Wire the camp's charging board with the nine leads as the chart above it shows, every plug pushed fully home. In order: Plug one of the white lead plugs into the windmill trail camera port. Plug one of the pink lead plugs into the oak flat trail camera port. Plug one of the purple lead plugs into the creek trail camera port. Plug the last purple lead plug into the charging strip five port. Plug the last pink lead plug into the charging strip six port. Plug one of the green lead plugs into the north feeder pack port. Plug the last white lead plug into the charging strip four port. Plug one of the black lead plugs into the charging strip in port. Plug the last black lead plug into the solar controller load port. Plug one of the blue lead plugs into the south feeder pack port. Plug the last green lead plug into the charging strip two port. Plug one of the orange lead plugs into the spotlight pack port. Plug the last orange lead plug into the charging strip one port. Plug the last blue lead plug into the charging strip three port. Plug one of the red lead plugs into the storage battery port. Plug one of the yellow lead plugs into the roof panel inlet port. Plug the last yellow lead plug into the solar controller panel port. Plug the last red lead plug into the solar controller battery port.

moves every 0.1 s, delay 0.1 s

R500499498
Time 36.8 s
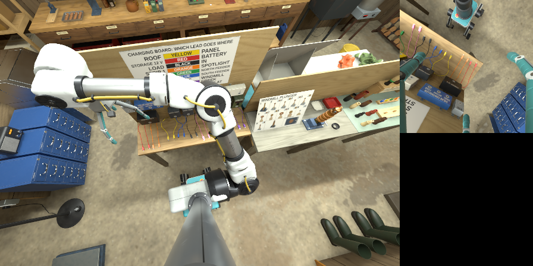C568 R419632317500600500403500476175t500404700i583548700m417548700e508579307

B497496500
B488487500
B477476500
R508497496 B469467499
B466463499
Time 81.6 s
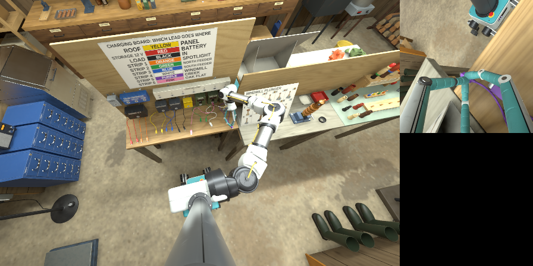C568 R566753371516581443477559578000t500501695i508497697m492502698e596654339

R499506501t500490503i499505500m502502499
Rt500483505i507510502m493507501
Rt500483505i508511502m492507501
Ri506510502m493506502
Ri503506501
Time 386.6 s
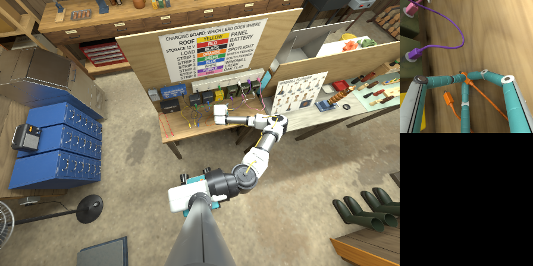C568 R558759411533580550456559433007t500492696i510503698m490503698e607669330

R499492499
R499489499t500508497i476492489m524492489
R499488499
R500490499
R500492499t500507498i474492489m525492489
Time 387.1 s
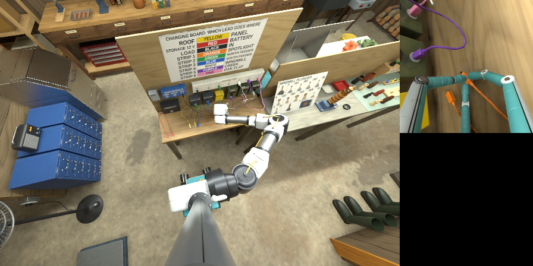C568 R558756411532581550456559433005t500494696i510503698m490504698e608668330

R500493499
Rt500506498i474493489m526493489
hold
hold
Rt500506499i474494489m526494489
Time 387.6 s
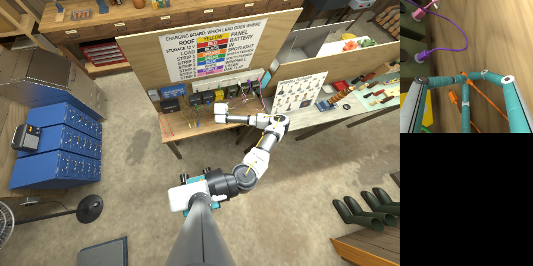C568 R558754411532581549456559433005t500494696i510504698m490504698e608668329

Rt500505499
hold
Ri474495489m525495489
hold
R500495499500499500500t500504499m526494489
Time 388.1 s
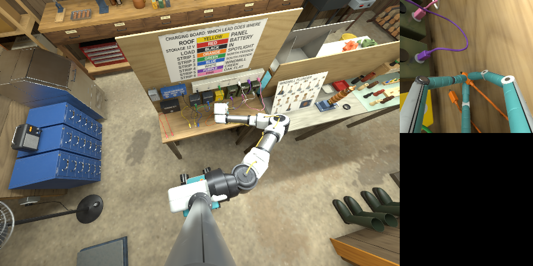C568 R558754411532581550456559433005t500495696i510504698m490505698e608668329

R502488499500497501500m527494489
R505477499501493503500t500503499i473494489
R509464499501489506500
R513450500503484507500i474495489
R514438501504480508500t500502500i473495489m527495489
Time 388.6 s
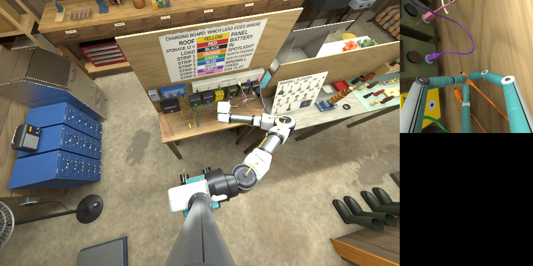C568 R559747411525581552459558430006t500495696i510505698m490505698e613665325

R511430502506478507500
R506426501508478506500
R499425501510480503500
R490426500511482500500t500501500
R480430497511483497500
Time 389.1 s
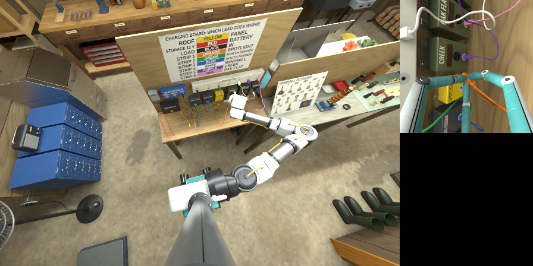C568 R560720414502577564475562426006t500495697i510505698m490505698e627657309

R469436495511484495500e504489494
R459446493510485494500t500501500e498490504
R449458492509485494500i472496488e492491514
R441474492506485494500
R436490494504484494500
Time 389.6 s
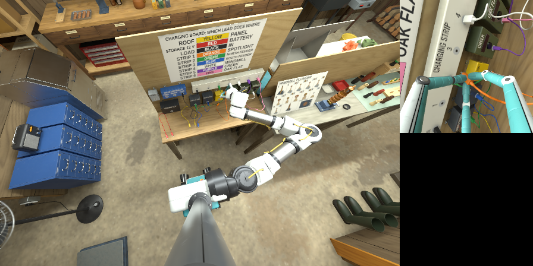C568 R546697413492568573495573432006t500494697i510505698m490505698e627653308

R438503496502485494500
R444512499501487495500
R455514500500490496500
R468512501500492497500t500501500
R480508500t501500500
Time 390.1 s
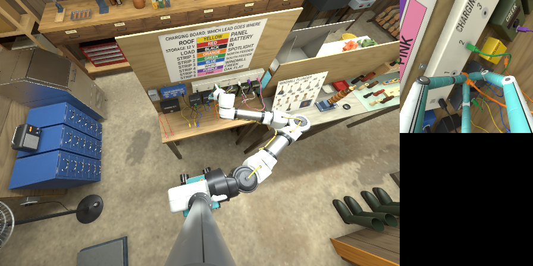C568 R523699412483567572514574434006t500494697i510505698m490505698e617653322

R489503499
hold
hold
Rm527495488
hold
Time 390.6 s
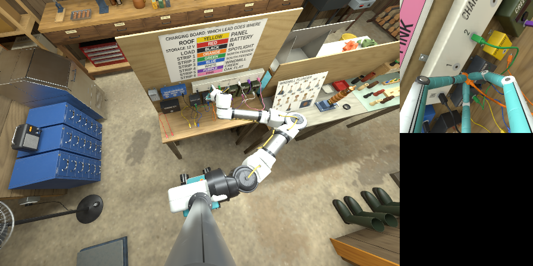C568 R520701412482567572516574435006t500494697i510505698m490505698e616653323

hold
R500497505498500499500
R499495510497499499500
R498495513
R497496511e497495504
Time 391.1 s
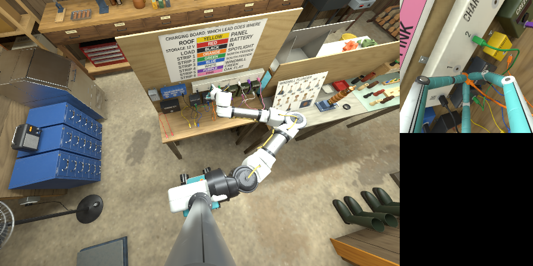C568 R520700414482569570517572433006t500494697i510505698m490505698e615652324

R496498508e497496504
R496500505
R496502503
R497502502
R498501502
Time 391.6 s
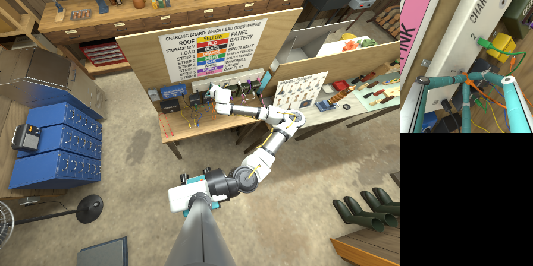C568 R519701418482569570517572433006t500494697i510505698m490506698e613651326

R498499502
R499498503
R499497504
R499497505
R499497505
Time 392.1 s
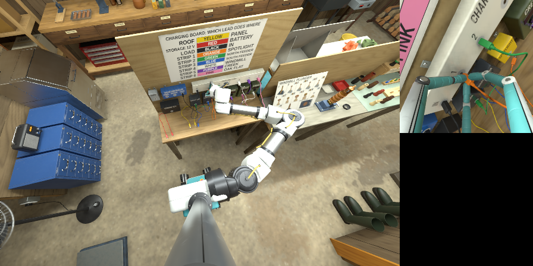C568 R519701419482570569517572433007t500494697i510506698m490507698e613651327

hold
hold
Rm527492489
hold
hold
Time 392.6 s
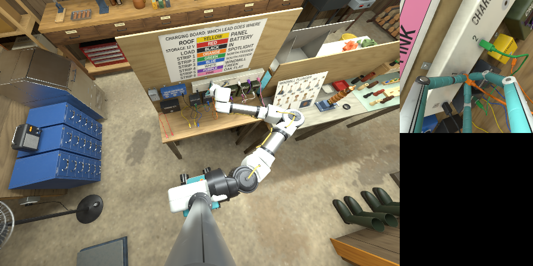C568 R519700420482570569517572432008t500494697i510506698m491508698e612651327

R497498502t500509497i459486478m540483479
R495499502t500512495i454484474m544480475
Rt500512495i454484473m544480474
R494499502t500510496i455486476m543482476
R495499503i457487477m542484478
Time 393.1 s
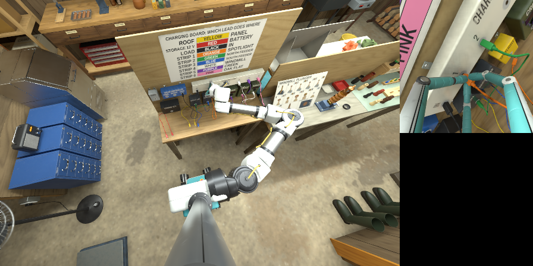C568 R518700420482570570517572433005t500497696i509506698m490507697e612651328

R495499504t500509497m542484477
R496500505t500508497
R496500506t500507498m543485477
R497500507
R496500508t500506498
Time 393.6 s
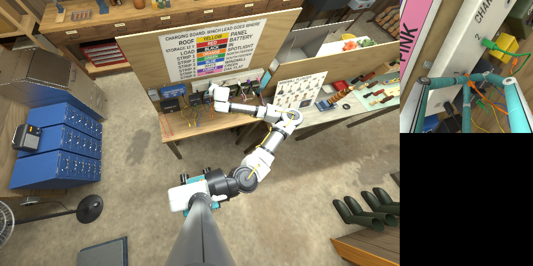C568 R517700421482570569517572432005t500498695i509508698m490507698e611651329

R496500509m544485477
R496500509t500505499
R497500509t500517491i465475480m537477480
hold
Rm537480480
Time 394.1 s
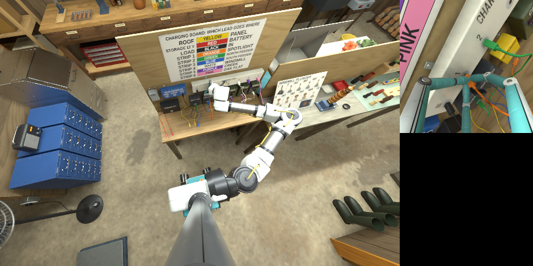C568 R517700422482570569517572433003t500502693i509508698m490502697e610651330

Rt500512495i464479480m533489483
Rt500503501i471485484m521496491
Rt500500503i478487487m515498496
Rt500474516i512507509m483516515
Rt500477513i509505506m486515512
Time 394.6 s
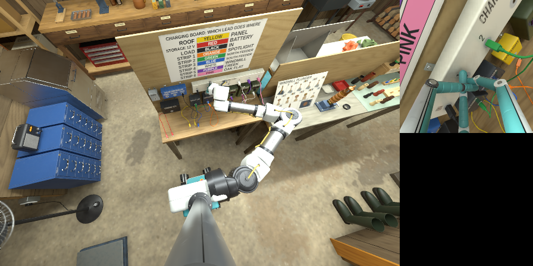C568 R517700422482569570517572433020t500520685i492496692m513486686e610651330

Rt500490508i492496497m501506505
R496501503t500499501i479489488m513501496
Rt500501501i477488487m515499495
Rt500487508i496498499m497509506
Rt500481510i505503503m490513509
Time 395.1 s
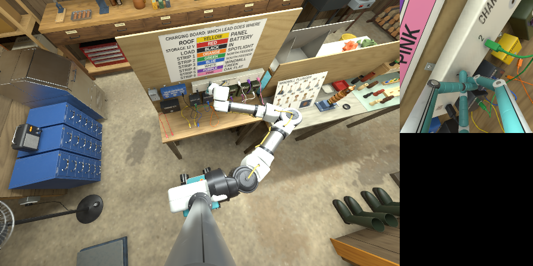C568 R517700422482569570517572433016t500519689i494497696m511487689e610651330

Rt500478511i508505504m487515510
Rm488514509
Rt500480509
hold
hold
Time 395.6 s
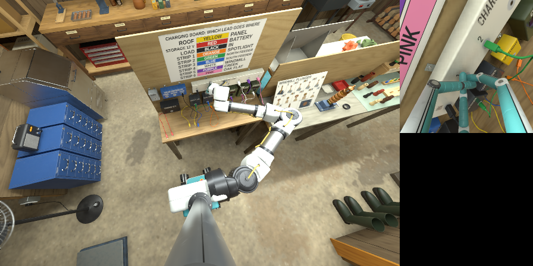C568 R517700423482569570517572433008t500515692i503500700m506489693e610651330

Rt500488506i491496497m499508504
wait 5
Rt500488505m498507504
hold
hold
R497501501i493497497m497506504
R498501498t500482506i498501498m491510505
R499501494t500473507i508506499m482515506
R499500491t500472507i513510500m477518507
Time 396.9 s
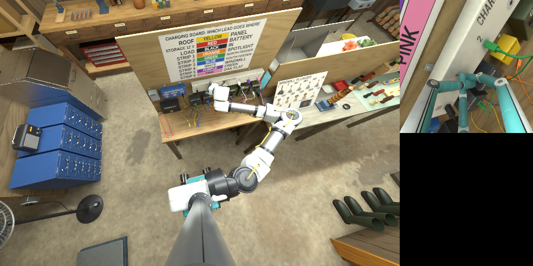C568 R517700422482569570517572433007t500514692i503499700m506488693e610651329

R501500487t500473506m482515504
R505501483i505506500m493509501
R510506477499500499500m499504500
R515512471498500499500m501504500
R519522465496498499500t500499500
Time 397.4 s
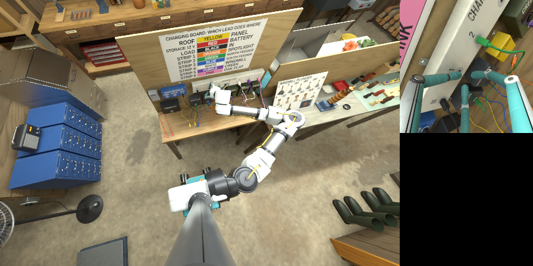C568 R520702414482570569518571432023t500482699i515509700m484508700e615652324

R524531462495496499500
R527541463495494498500
R528550467494493498500
R526554474495492498500
R523556481495492498500
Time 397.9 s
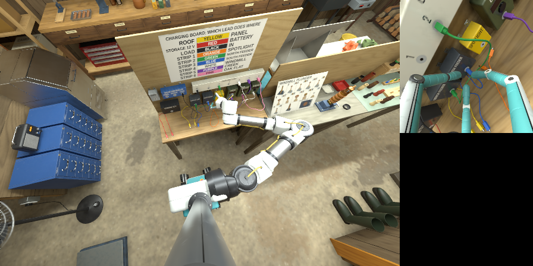C568 R529717402479574564523567429024t500482699i516509700m484509700e623656314

R520555489496492499500
R517555494497493499500e508508486
R514550498498494499500e505507491
R512544499498494499500e502504496
R509534499e501506497
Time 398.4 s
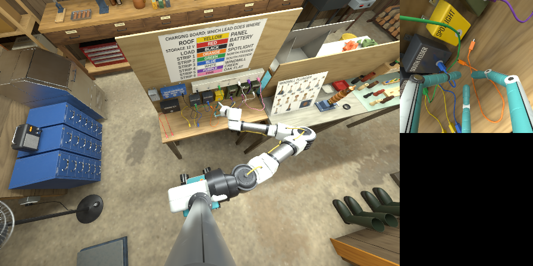C568 R537739398475578558531563429024t500482699i516509700m484509700e628660307

R506524499499497500500e501503498
R503514499e501502498
Re501501498
hold
hold
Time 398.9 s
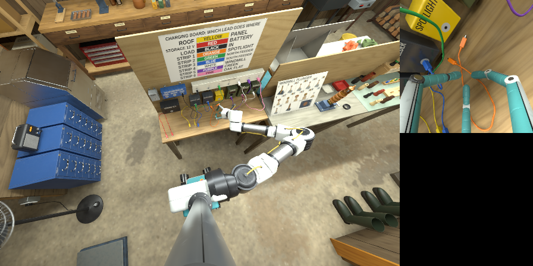C568 R539748398473579556534562429024t500482699i516509700m484509700e628661307

hold
hold
R499499499497504502500t500497500i503501500m498501500
R499500499492510504500i503502500m497501500
R498500499485520508500
R498502499479530511500
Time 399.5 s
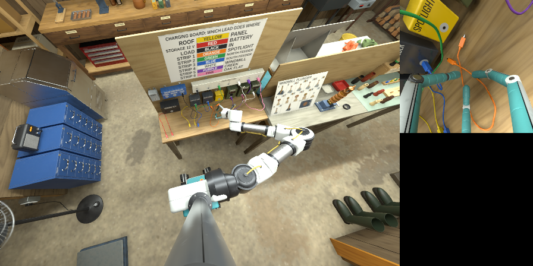C568 R539748399474580554530560426028t500479699i518510700m483510700e627662308

R497503499473541514500
R497503499469550514500
R497504499468556512500e474493535
R496504499468560509500e470495537
R496505499470561505500e467495538
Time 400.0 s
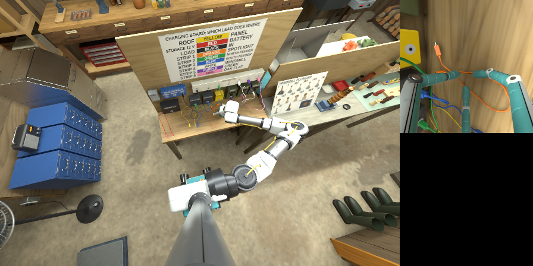C568 R539751398483592536473530409030t500479699i519511700m481510700e621661317

R496505499472561502500
R496508499476555499500
R497509499481546497500
R498512499487533496500
R498513499492522497500
